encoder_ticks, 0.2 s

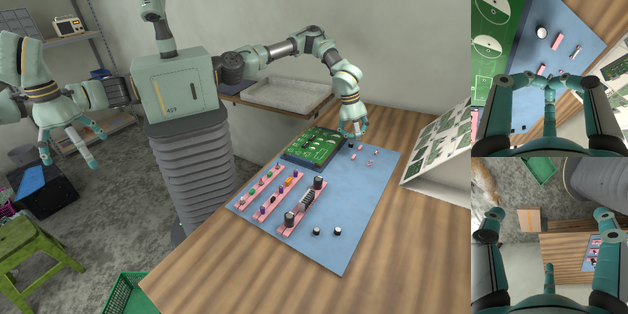R joints 111 58 -75 122 -119 144 103, 354 -281 319, 0 0 -100, 0 100 0, 142, tips 0 -82 147, 71 41 147, -71 41 147. L joints 57 103 -73 111 -122 71 88, 328 607 89, 25 17 -95, -7 99 15, 2, tips 0 7 133, 12 -7 132, -7 -3 132. Torso joints 335. Base. Camera 955 -1 624, -79 16 -59, 28 95 -12
3312,2713,1193,3433,698,3684,3222,142,0,-82,147,71,41,147,-71,41,147,2693,3221,1219,3314,658,2860,3046,2,0,7,133,12,-7,132,-7,-3,132,335,0,0,2048

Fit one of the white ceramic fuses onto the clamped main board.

3311,2713,1192,3432,697,3683,3222,142,0,-82,147,71,41,147,-71,41,147,2699,3346,1141,3448,665,2775,3106,0,0,0,128,3,-2,127,1,0,127,335,0,0,2048
